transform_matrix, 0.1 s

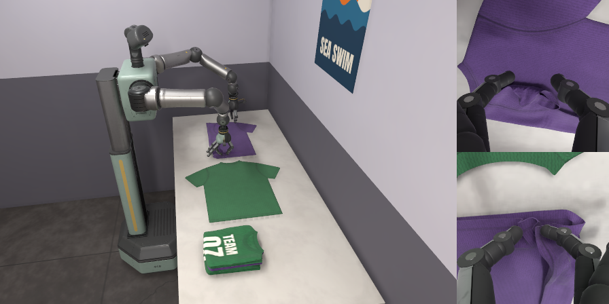R 496 -56 828, 0 1 -100, -100 0 0, 21, tips 0 -22 143, 23 99 132, 0 17 144, -23 98 133. L 614 285 884, 1 0 -100, 17 -99 1, 44, tips 0 32 145, 23 -102 129, 0 -30 147, -23 -103 129. Base. Camera 278 -1762 1939, 12 83 -54, 99 -15 -1
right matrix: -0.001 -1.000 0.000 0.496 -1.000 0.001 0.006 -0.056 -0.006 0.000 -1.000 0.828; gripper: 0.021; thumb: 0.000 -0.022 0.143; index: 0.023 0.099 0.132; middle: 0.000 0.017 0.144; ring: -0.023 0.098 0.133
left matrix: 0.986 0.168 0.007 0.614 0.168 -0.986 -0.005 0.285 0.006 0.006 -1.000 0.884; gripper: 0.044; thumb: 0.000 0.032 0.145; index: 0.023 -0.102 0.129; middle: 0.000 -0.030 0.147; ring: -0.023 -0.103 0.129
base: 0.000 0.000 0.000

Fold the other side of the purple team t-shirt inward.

right matrix: -0.001 -1.000 0.000 0.505 -1.000 0.001 0.006 -0.057 -0.006 0.000 -1.000 0.831; gripper: 0.019; thumb: 0.000 -0.023 0.144; index: 0.023 0.098 0.133; middle: 0.000 0.020 0.146
left matrix: 0.959 0.282 0.006 0.619 0.282 -0.959 -0.005 0.286 0.004 0.006 -1.000 0.883; gripper: 0.036; thumb: 0.000 0.028 0.145; index: 0.023 -0.103 0.129; middle: 0.000 -0.025 0.146; ring: -0.023 -0.102 0.130
